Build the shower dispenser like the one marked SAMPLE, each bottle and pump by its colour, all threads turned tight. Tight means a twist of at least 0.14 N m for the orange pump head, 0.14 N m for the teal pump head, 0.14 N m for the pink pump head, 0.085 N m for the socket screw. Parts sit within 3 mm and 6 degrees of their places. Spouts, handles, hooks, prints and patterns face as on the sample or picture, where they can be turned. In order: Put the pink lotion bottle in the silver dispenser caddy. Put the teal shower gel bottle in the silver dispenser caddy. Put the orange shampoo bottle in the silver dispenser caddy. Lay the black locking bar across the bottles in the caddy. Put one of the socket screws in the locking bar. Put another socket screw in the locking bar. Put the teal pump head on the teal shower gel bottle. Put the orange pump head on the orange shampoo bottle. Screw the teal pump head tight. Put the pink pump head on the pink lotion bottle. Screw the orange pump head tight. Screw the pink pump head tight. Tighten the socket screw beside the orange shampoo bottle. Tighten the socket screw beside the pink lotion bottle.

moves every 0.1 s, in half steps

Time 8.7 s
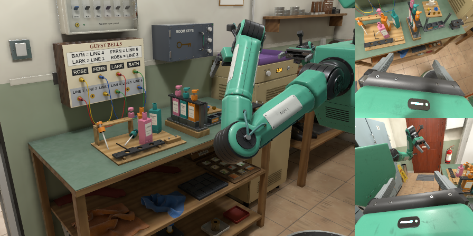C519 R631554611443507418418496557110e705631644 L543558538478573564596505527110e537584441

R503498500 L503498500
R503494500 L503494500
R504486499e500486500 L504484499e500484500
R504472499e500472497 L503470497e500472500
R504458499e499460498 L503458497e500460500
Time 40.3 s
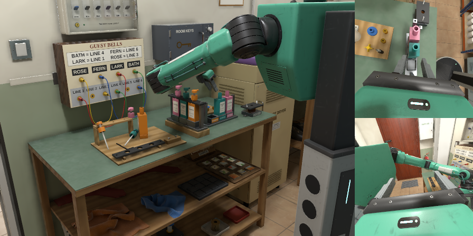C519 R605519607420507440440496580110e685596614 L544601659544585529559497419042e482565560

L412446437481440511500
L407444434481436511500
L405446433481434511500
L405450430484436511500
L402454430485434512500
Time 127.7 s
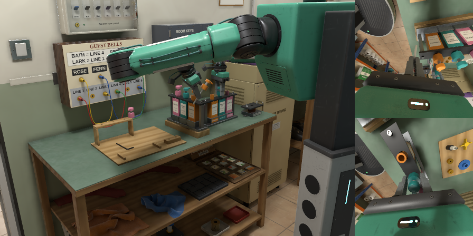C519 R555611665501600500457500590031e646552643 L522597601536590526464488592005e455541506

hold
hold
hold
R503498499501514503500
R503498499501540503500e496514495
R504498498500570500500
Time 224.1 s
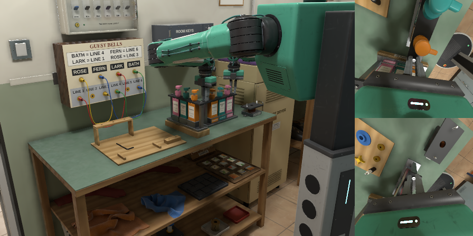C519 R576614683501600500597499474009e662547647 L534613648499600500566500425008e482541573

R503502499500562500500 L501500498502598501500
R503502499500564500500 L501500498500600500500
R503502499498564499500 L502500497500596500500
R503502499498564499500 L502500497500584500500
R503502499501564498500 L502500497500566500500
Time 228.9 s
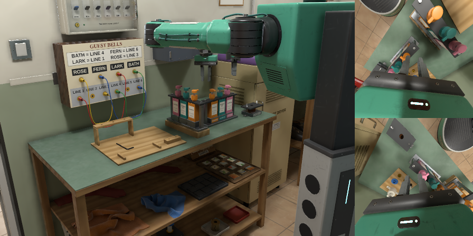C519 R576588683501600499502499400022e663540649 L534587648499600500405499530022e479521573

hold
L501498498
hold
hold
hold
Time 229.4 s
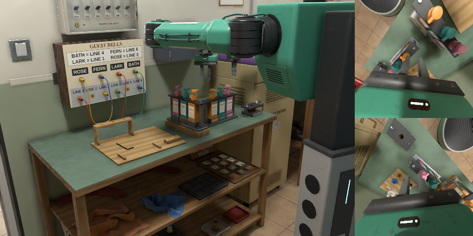C519 R576588683501600499502499400022e663540649 L534587648499600500405499530022e479521573

hold
hold
hold
hold
hold
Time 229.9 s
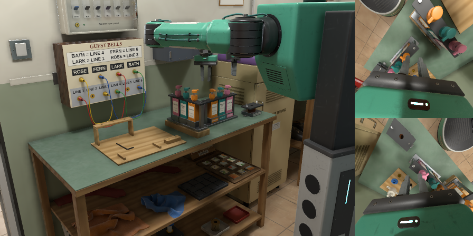C519 R576588683501600499502499400022e663540649 L534587648499600500405499530022e479521573

done
